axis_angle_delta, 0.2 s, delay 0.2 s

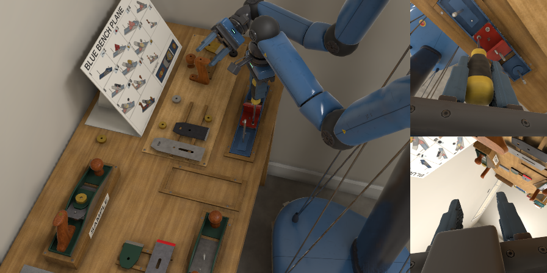R 518 -303 170, 64 73 -25, -66 35 -66, 50. L 364 -163 177, 0 0 -100, 40 -92 0, 30. Base. Camera 455 839 1269, 4 -60 -80, -100 -6 0

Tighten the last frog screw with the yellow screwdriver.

right position: 0.0 0.0 0.0
left position: 0.1 0.0 -0.2; rotation: 0.00 0.00 -1.00 53.2; gripper: 0.1
base: 0.0 0.0 0.0
